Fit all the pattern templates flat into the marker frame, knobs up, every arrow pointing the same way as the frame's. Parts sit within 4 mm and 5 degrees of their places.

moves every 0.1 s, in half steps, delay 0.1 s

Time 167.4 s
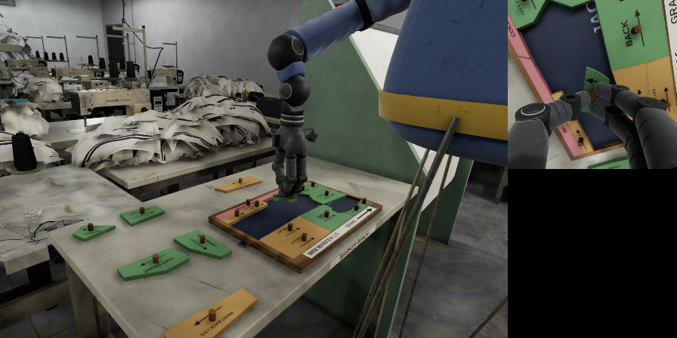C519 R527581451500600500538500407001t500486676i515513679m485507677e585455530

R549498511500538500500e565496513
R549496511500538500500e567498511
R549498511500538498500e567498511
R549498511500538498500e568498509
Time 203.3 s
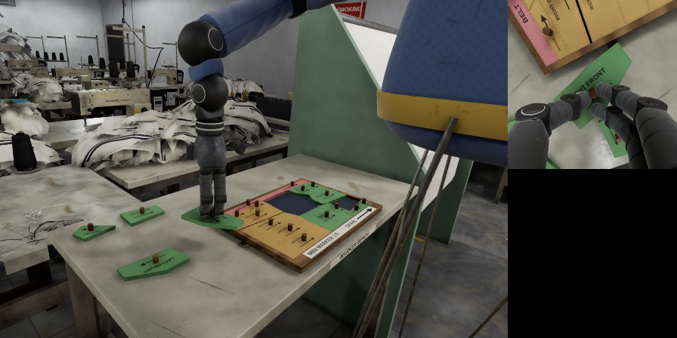C519 R479580417500600500534500406001t500487676i515513678m485508677e525452502

R549498551500462498500e549478540
R547498551500462500500e554482538
R549498549500464498500e557480542
R549498551500464498500
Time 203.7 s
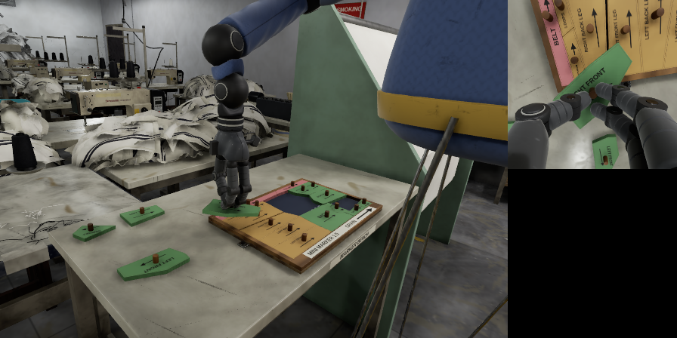C519 R489581428500600500559500419001t500487676i515513678m485508677e536447511

R548498553502462498500
R547498551502462500500
R549498549500464500500
R549498551500464498500e566482535
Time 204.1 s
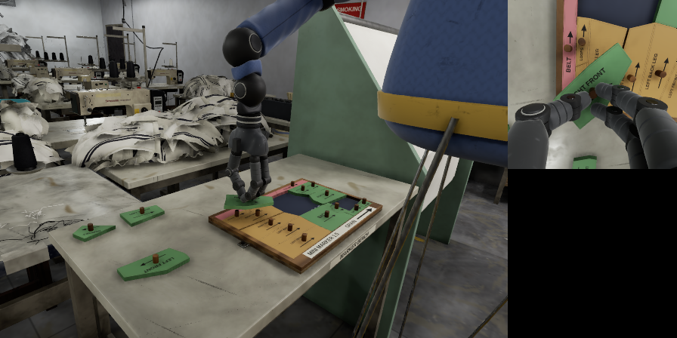C519 R500581440501600500579500439001t500487676i515513678m485508677e548443518

R549496551500462498500e564474533
R547496551502462500500
R549498551502464500500
R549498551500464498500
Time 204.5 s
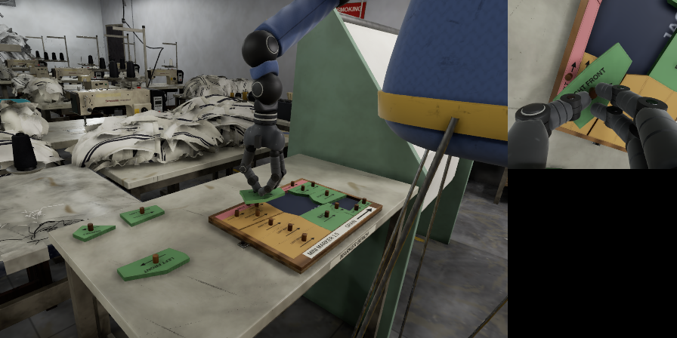C519 R511581452501600501593500463001t500487676i515513678m485508677e562439525

R547496551500462498500
R547498551500462500500e588500526
R547502549502464500500e597520525
R545508547502468500500e585516518
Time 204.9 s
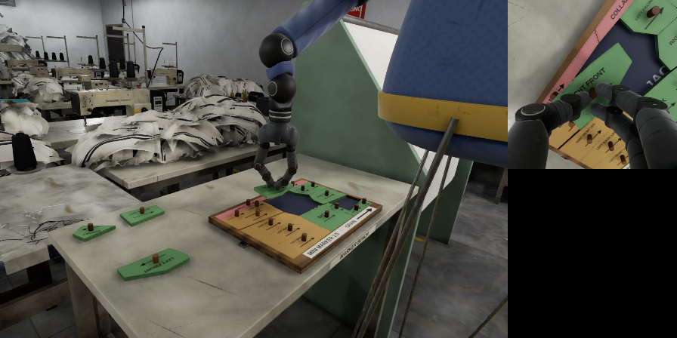C519 R521581464501600501600499490001t500487676i515513678m485508677e579437531

R532522532502476500500
R517536515500486500500
R506536504
R500522500
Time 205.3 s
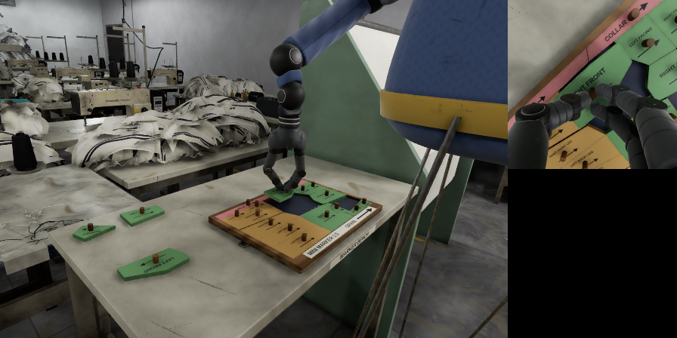C519 R527587470501600501600499506001t500487676i515513678m485508677e590441533

R498508498502500500500
hold
hold
hold
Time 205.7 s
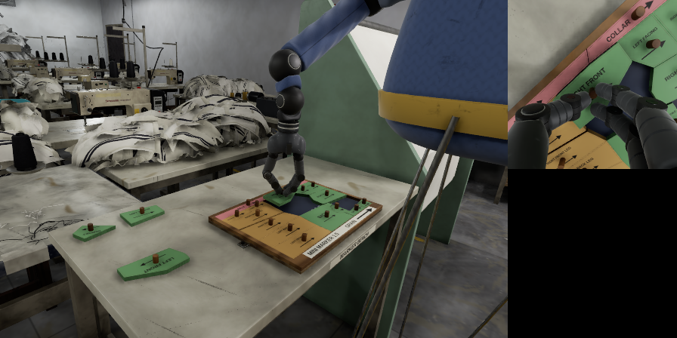C519 R527589470501600502600499506001t500487676i515513678m485508677e590443533

hold
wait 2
R498496496
hold
hold
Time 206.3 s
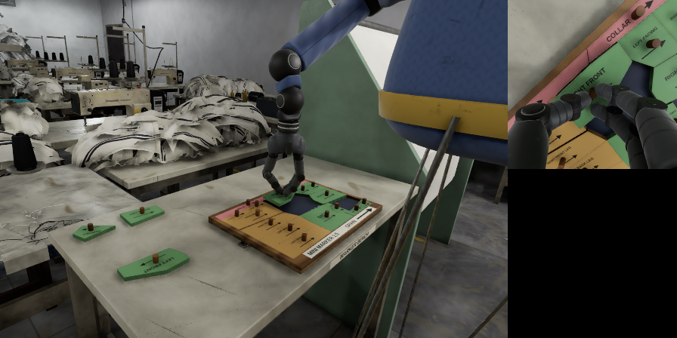C519 R526589470501600502600499506001t500487676i515513678m485508677e590443533

hold
R502498498
R502500498
R502504496
R500506496
R500506496
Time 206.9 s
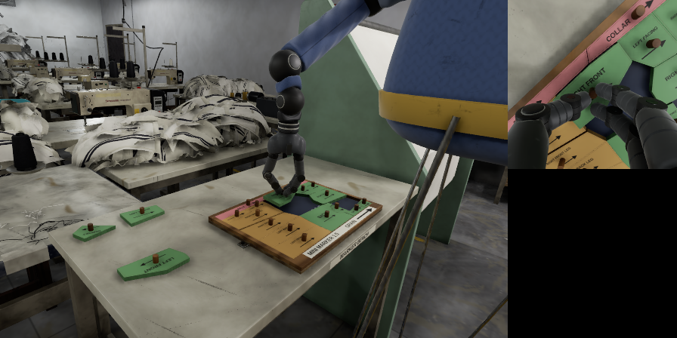C519 R527590470501600502600499506001t500487676i515513678m485508677e590444533

R500508498
R498508498
R496506498
R496504498
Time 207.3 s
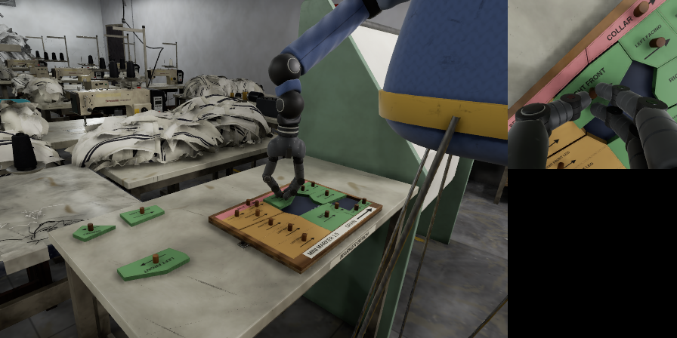C519 R527592470501600502600499506001t500487676i515513678m485508677e589445532

R498502498
R498500498
hold
hold
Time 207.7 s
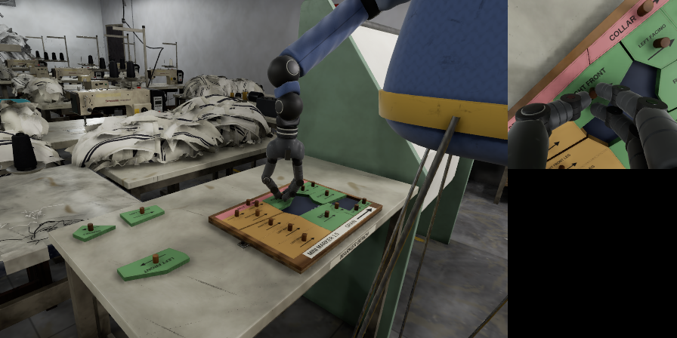C519 R526593470501600502600499506001t500487676i515513678m485508677e589446532

hold
Rt500501500i500497499
Rt500501500i500499500
Rt500499500i500502500m500502500
Rt500497500i500503500m500503500
Rt500496500i500504500m500505500
hold
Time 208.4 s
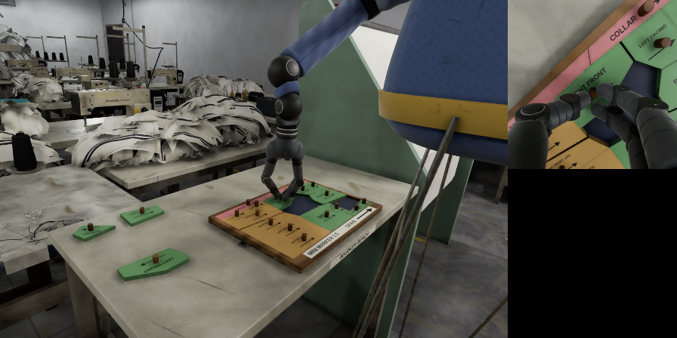C519 R526593470501600502600499506004t500485677i515515679m485509677e589446532

Ri500501500m500505501
hold
R500490498t500496500i500503500m500507501
R500478498i500503499m500506500
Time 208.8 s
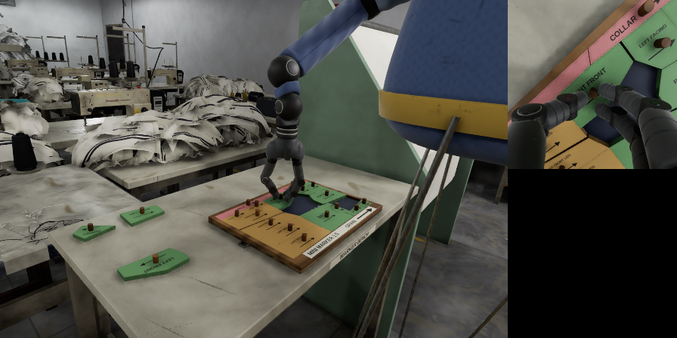C519 R526593470501600502600499506011t500482677i515517679m485515678e589446532

R490462493
R473446484e474466496
R448450472500498498500t500499500
R424472463
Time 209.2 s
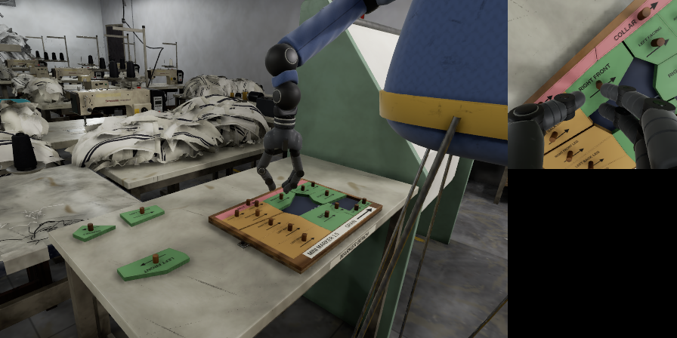C519 R522585469500600502600499506019t500479677i515520678m485520678e587441532

R409490456500498500500
R403496453500496500500
R405498455e408506468
R405496453500498502500e412506464
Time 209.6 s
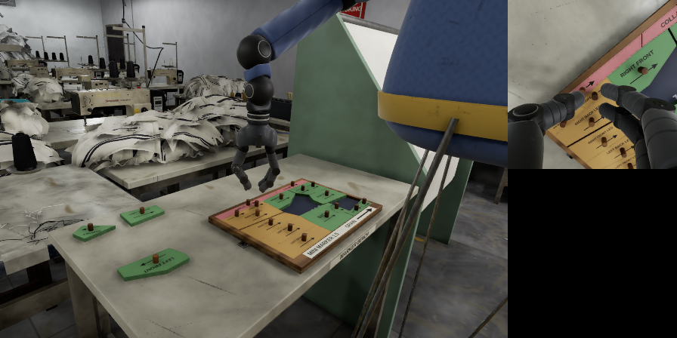C519 R502583460501600501600498508020t500478677i515520678m485520678e567441527

R405496453500498502500e416506462
R407498453500496502500e419508458
R405496453e423510457
R405498453500498500500e421508452
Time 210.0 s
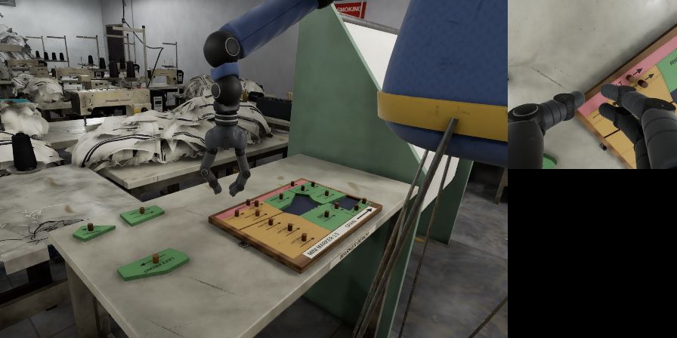C519 R482583450501600501599499510020t500478677i515520678m485520678e547442518

R405498453500498500500
R403496453500496502500
R405496455
R407498455500498502500
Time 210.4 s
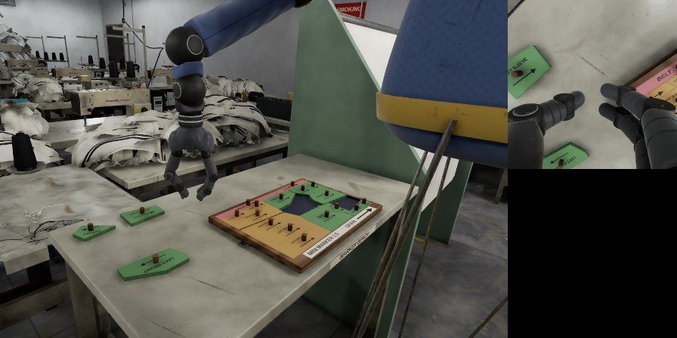C519 R461583441501600501599499512020t500478677i515520678m485520678e530443507

R405498453500498502500
R405498453500496502500e432506435
R405498453
R405496453500498502500
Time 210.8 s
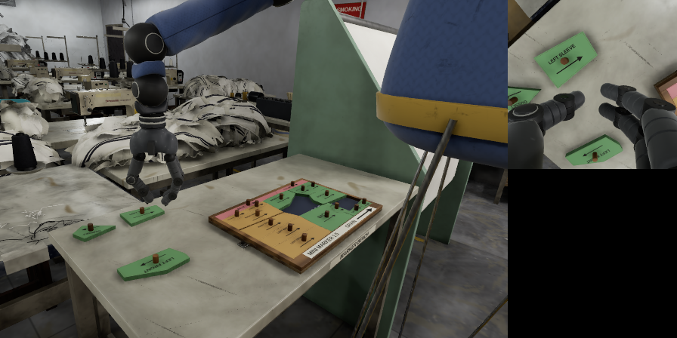C519 R440583432501600500599499515020t500478677i515520678m485520678e515445493

R405498453500498502500
R405496453500498502500
R407504453502496502500
R411516456
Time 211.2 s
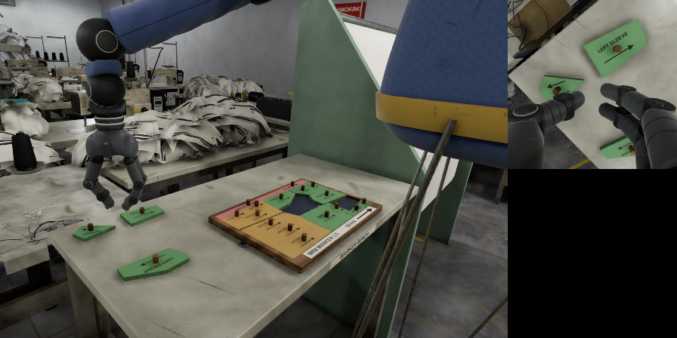C519 R419583422501600500599499516020t500478677i515520678m485520678e501447477

R426522463500498502500
R454520477
R479512490
hold
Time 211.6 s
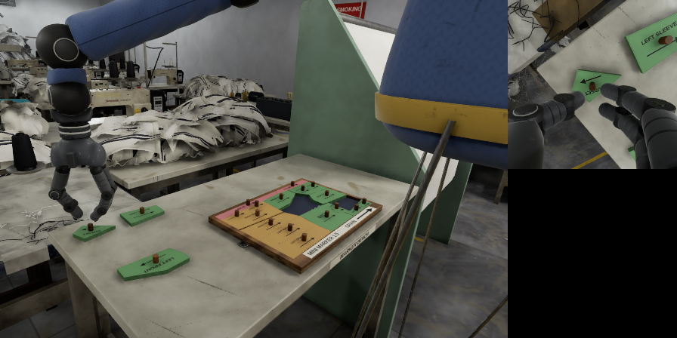C519 R405587416501600500598499518020t500478677i515520678m485520678e492452461

hold
hold
hold
hold
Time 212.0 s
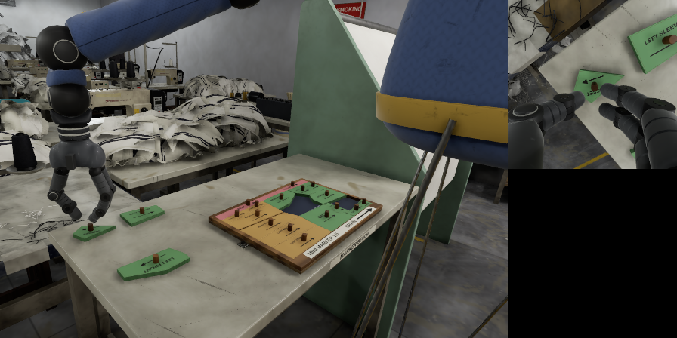C519 R405587416500600500598500518020t500478677i515520678m485520678e491452460

hold
hold
R502498498
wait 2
R502508498
R502518498t500504500i500496500m500496500
R502526498t500503499i500498500m500498500
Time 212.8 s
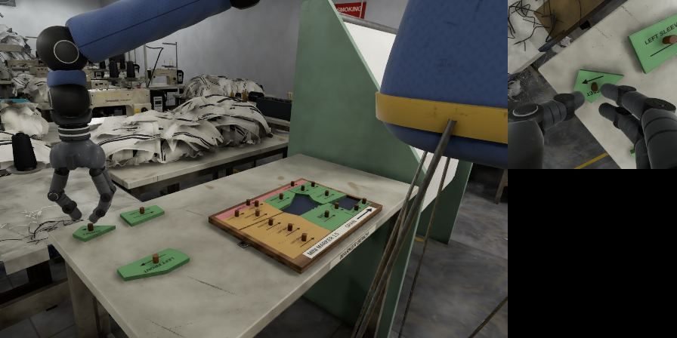C519 R405588416500600500598500518020t500478677i515520678m485520678e492453460

R502526498t500503500i500498500m500498500
R502522498t500502500i500499500m500499500
R500514498t500504499i500498499m500498499
R500506498t500501500i500499500m500499500
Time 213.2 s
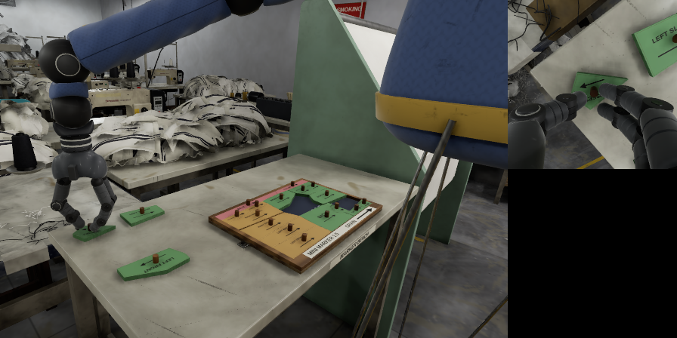C519 R405594416500600500598500518014t500481676i515518678m485518678e491457459

Rt500499500
hold
Rt500504500i500496500m500496500
Rt500504500
Rt500504500i500496500m500496500
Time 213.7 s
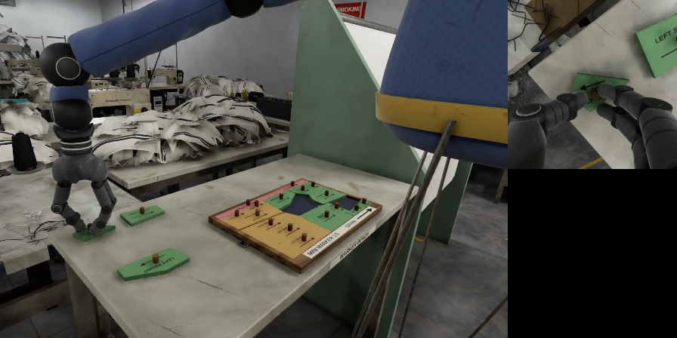C519 R405595416500600500598500518011t500483676i515516678m485517678e491458458

Rt500504500i500496500m500496500
R502498498t500499500i500501500m500496500
Ri500501500m500496500
Rm500496500
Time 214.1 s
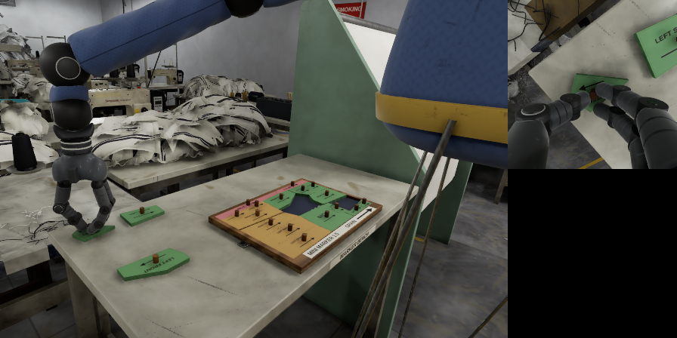C519 R405595416500600500598500518005t500485677i515514678m485511678e491458458

Rt500502500i500498500m500500499
Rt500505499i500496499m500499499
hold
R502494498
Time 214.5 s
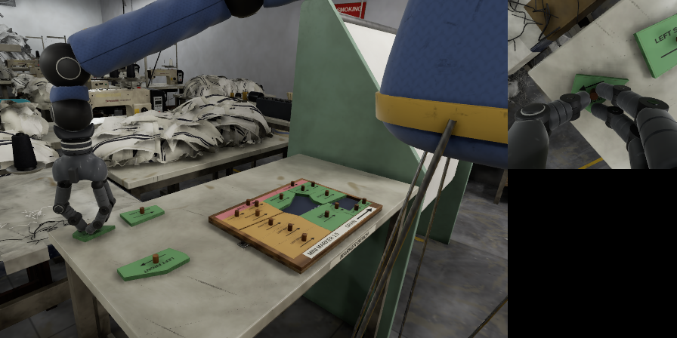C519 R405595416500600500598500518002t500487676i515514678m485509677e491458458

R502488498i500496499
R500478498
R500466498
R502460500t500503499m500499500
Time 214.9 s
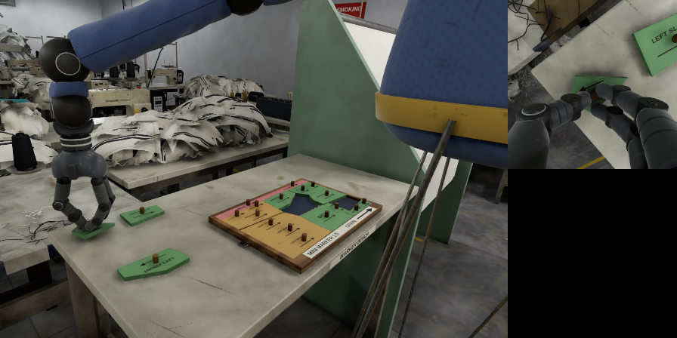C519 R405592416500600500598500518001t500487676i515514678m485509677e492456459

R502462500
R500472498
R500486496
hold
